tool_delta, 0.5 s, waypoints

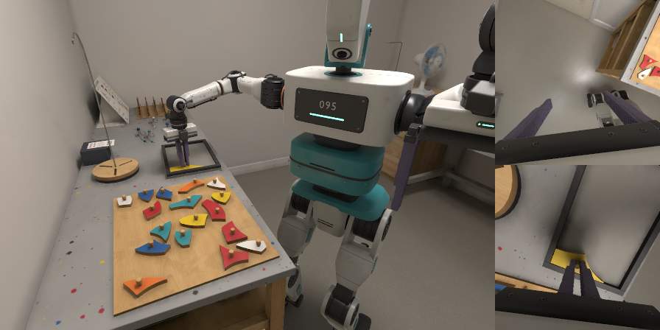R -282 531 1056, 0 100 0, 83 0 55, 12. L 296 262 328, 0 100 0, -78 0 63, 128. Base. Camera 573, -1 46 89, 100 2 0

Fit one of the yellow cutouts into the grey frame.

R499497501500500499514 L501501500 B500500500
